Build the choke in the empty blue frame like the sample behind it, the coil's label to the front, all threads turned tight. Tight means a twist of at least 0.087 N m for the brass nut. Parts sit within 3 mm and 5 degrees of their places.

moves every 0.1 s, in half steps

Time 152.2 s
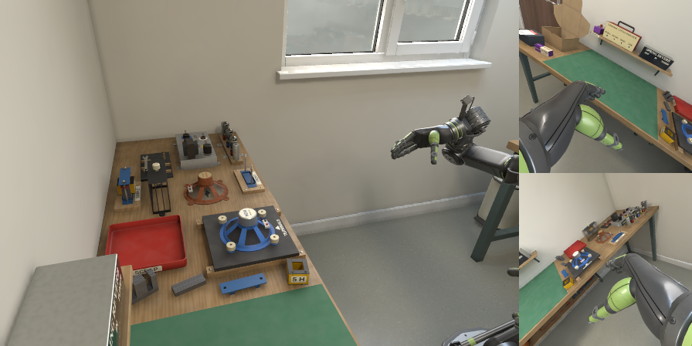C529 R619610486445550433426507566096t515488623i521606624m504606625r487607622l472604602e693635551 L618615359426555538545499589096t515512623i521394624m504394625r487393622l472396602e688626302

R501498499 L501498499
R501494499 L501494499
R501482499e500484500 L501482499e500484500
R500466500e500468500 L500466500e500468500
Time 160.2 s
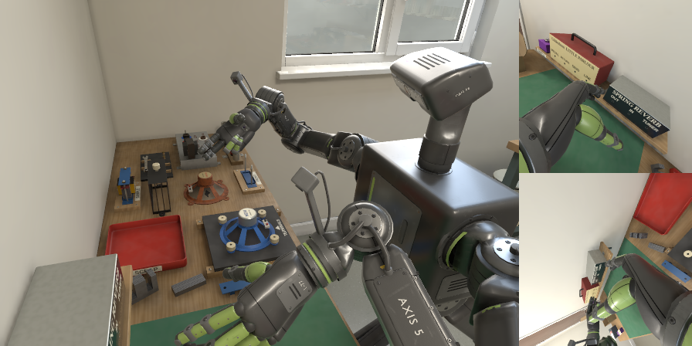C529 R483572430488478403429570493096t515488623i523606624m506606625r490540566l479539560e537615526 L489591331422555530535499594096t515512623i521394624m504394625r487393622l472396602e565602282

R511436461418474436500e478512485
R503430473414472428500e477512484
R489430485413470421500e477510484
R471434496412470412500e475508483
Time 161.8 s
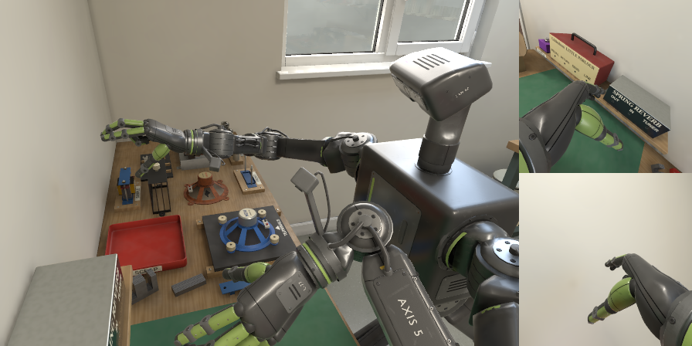C529 R427587426417549474453413486096t515488623i523606624m506606625r490540566l479539560e512614507 L489591331422555530535499594096t515512623i521394624m504394625r487393622l472396602e565602282

R479612481451524423500e467476465
R491606486460532431500e470476467
R503596494469538439500e471476466
R511586499476540446500e473474465
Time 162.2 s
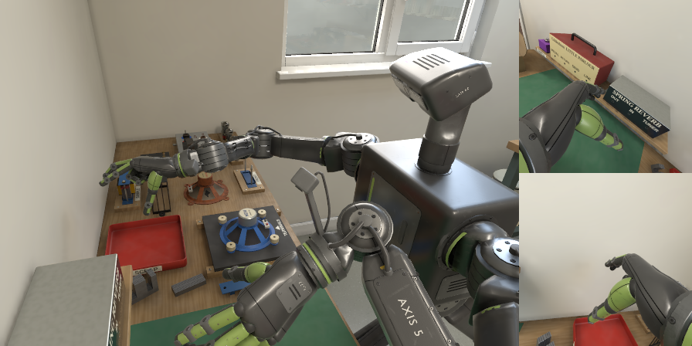C529 R427611423443577473418448524096t515488623i523606624m506606625r490540566l479539560e505609500 L489591331422555530535499594096t515512623i521394624m504394625r487393622l472396602e565602282

R517574505482542451500e474468466
R522562512488542460500e479470470
R525552517494540468500e483476474
R525540520499538475500e485474475
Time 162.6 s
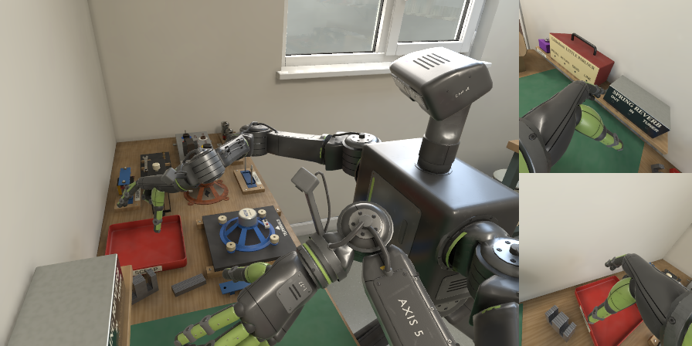C529 R432626426459589481419475553096t515488623i523606624m506606625r490540566l479539560e501603494 L489591331422555530535499594096t515512623i521394624m504394625r487393622l472396602e565601282

R525530523500536479500e488478478
R524520522501532484500e489478479
R521514519502528489500e492482485
R516510518505522491500e492486485
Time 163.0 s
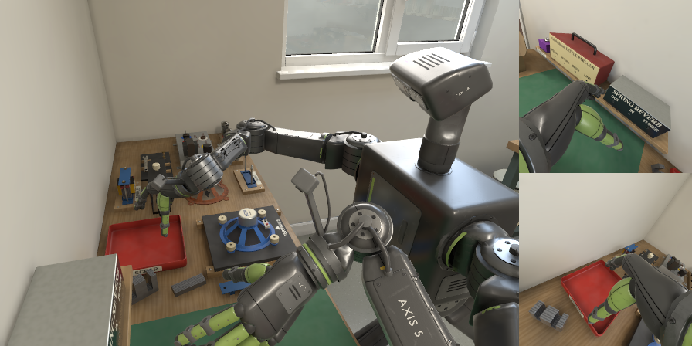C529 R436630431466593490431482570096t515488623i523606624m506606625r490540566l479539560e499598490 L489591331422555530535499594096t515512623i521394624m504394625r487393622l472396602e565602282

R513504515504516493500e494486489
R510504509503512494500e495494493
R506498505501506499500e497496494
hold
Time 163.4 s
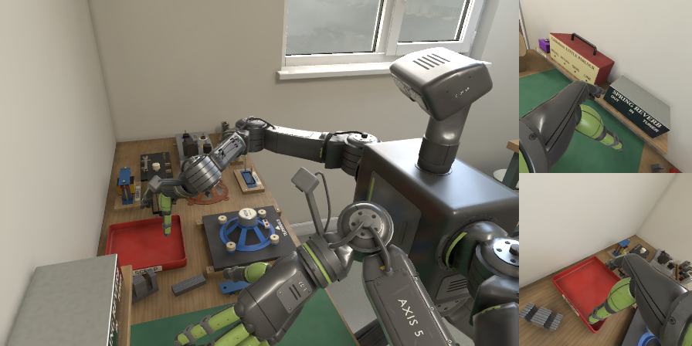C529 R438631433468595494436483575096t515488623i523606624m506606625r490540566l479539560e498596488 L489591331422555530535499594096t515512623i521394624m504394625r487393622l472396602e565602282

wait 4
R503498500
R504496501
hold
hold
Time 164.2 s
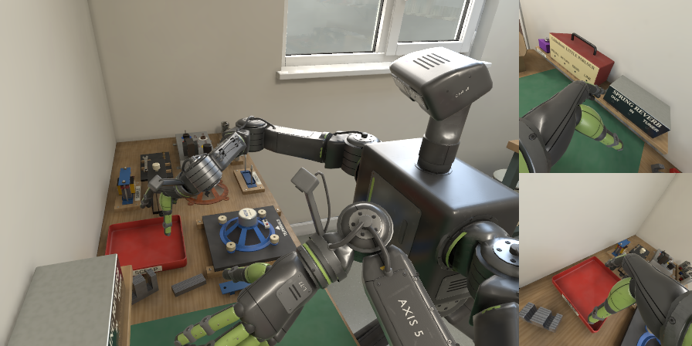C529 R438631433468595494436483575096t515488623i523606624m506606625r490540566l479539560e498596488 L489591331422555530535499594096t515512623i521394624m504394625r487393622l472396602e565602282

hold
R501504490498500496500t500508501i500489501m500492500
R500512479497500492500t500512501i500485501m500488500
R498522460493498480500t500513501i501487500m500488500
R496532442487496469500t500512500i501489500m500488500
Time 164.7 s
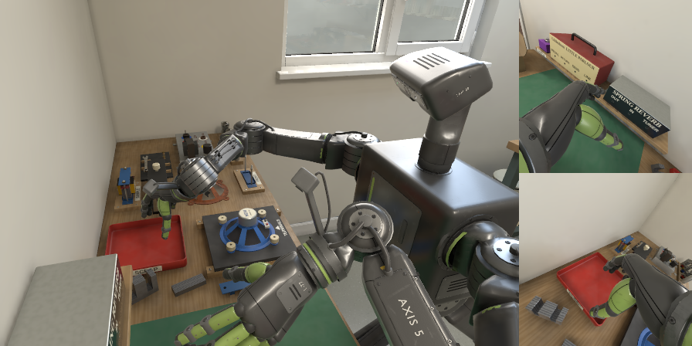C529 R438634428476597491434490575079t515499624i523591625m506595625r490540566l479539560e496597484 L489591331422555530535499594096t515512623i521394624m504394625r487393622l472396602e565602282

R495542425484496458500t500513500i500488500m500488500
R493550418481496450500t500513500i500488500m500488500
R492550428479496451500t500505500i500495500m500489500
R495546449482496460500t500504500i500497500m500495500
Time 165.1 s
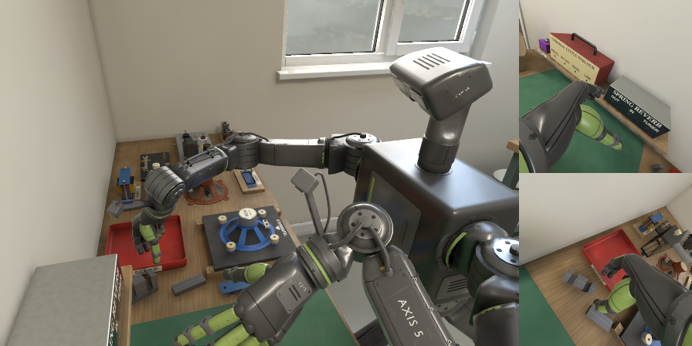C529 R438645411510597478434524572052t515513624i524578625m506581625r490540566l479539560e493601467 L488591330422555530535499594096t515512623i521394624m504394625r487393622l472396602e565602282

R497534473487498472500t500503500m500497500
R501526490494498483500
R501512499t500505499i500496499m500496499r500500499l500501499
Rt500500499i500499500m501499500l500501500
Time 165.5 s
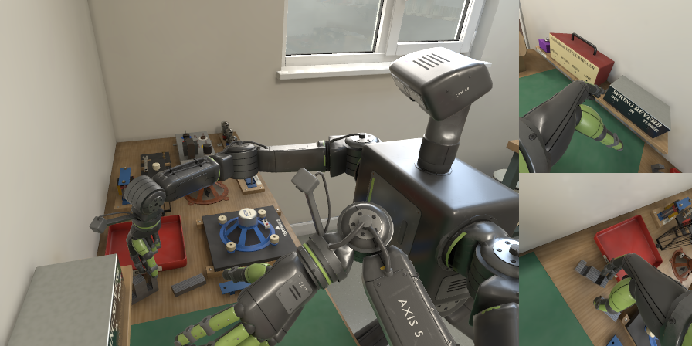C529 R438651407525593472438537569046t515516624i524577625m506577625r490540566l479539560e492604461 L489591331422555530535499594096t515512623i521394624m504394625r487393622l472396602e565601282

Rt500501500i500501500
R500498503t500499501
R500496503m500501500
R500484503
R501468501e499478499
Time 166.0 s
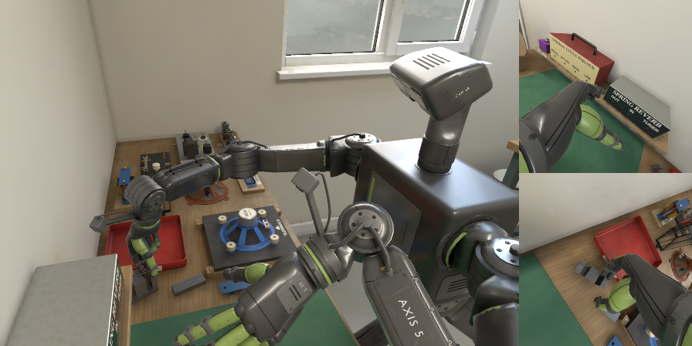C529 R438650407525593473438537569046t515516625i524577625m507577625r490540566l479540560e492603461 L489591331422555530535499594096t515512623i521394624m504394625r487393622l472396602e565602282

R501444501
R501424501
R503416500
R503420500
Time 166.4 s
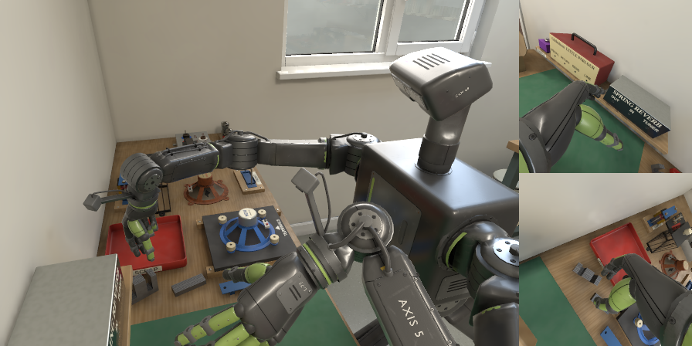C529 R438636407525593472438537569046t515516625i524577625m507577625r490540566l479540560e492595460 L489591331422555530535499594096t515512623i521394624m504394625r487393622l472396602e565602282

R501438501
R501460501
R501480501
hold
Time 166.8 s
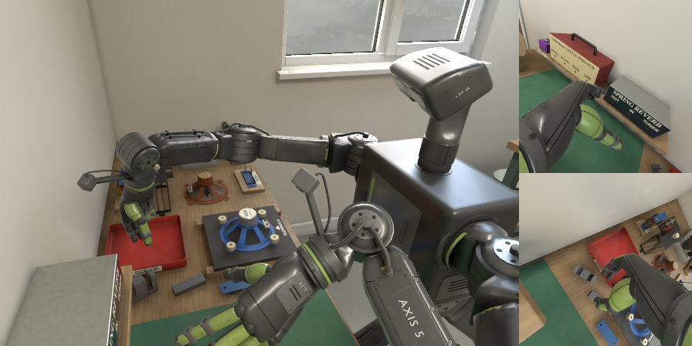C529 R438626407525593472438537569046t515516625i524577625m507577625r490540566l479540560e492591458 L489591331422555530535499594096t515512623i521394624m504394625r487393622l472396602e565602282

hold
hold
R500508503
R497522503
R492544503
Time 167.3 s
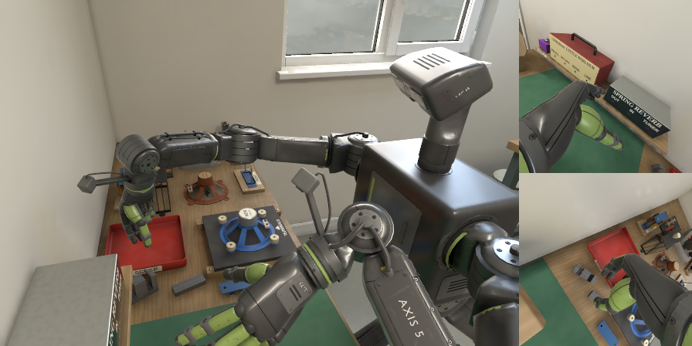C529 R437628407525593472438537569046t515516625i524577625m507577625r490540566l479540560e492592458 L489591331422555530535499594096t515512623i521394624m504394625r487393622l472396602e565602282

R486564504500502500500
R486572504e500530497
R489570503
R494550503
